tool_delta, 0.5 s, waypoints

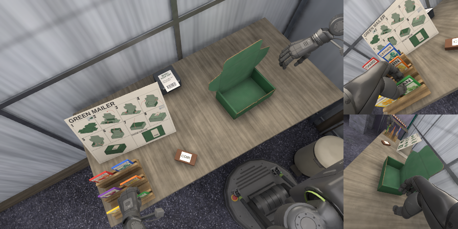R 451 840 573, -7 100 -2, -98 -7 -19, 42, tips 15 19 125, 21 75 125, 4 75 125, -12 76 121, -27 78 109. L -249 906 17, -4 99 10, 45 10 -89, 8, tips 16 -34 124, 24 -57 125, 6 -56 125, -10 -41 66, -21 -39 60. Base. Camera 1008, -11 92 39, 99 11 0

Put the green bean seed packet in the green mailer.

R500500500500500500501t500500500i500500500m500500500r500500500l500500500 L500497475500500500492t500489497i498506498m500507498r500500497l501500497 B500500500
